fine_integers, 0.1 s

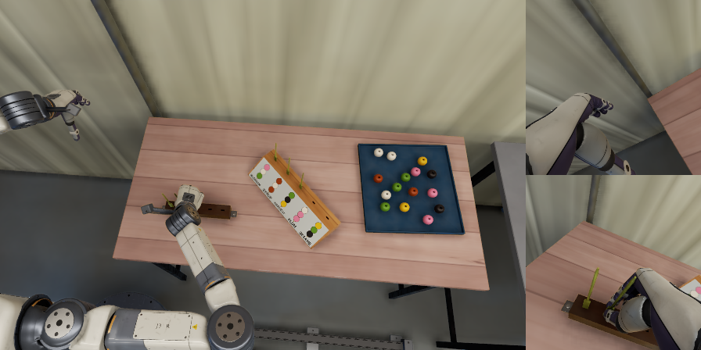R 440 -365 70, 5 29 -96, 99 -16 0, 0, tips 15 39 124, 16 54 126, 6 44 71, -9 40 63, -21 39 57. L 616 -109 306, 0 0 -100, -100 0 0, 96, tips 15 12 123, 21 -106 124, 4 -106 125, -13 -107 122, -28 -104 102. Base. Camera 56 -646 1151, 41 2 -91, 0 -100 -2
43968,-36517,7049,-22289,-19033,-3372,0,1483,3853,12437,1632,5360,12601,607,4359,7087,-948,4005,6270,-2094,3935,5652,61579,-10852,30562,22214,-22211,-5,9600,1504,1197,12309,2112,-10565,12424,399,-10618,12530,-1256,-10691,12154,-2816,-10436,10223,0,0,0

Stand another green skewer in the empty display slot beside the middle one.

43893,-36725,9549,-22556,-18757,-3412,0,1519,4406,12312,1729,4792,12442,607,4359,6859,-956,4052,6120,-2053,3902,5607,61553,-10837,30582,22215,-22212,1,9600,1504,1197,12309,2112,-10565,12424,399,-10618,12530,-1256,-10691,12154,-2816,-10436,10223,-1,-11,0
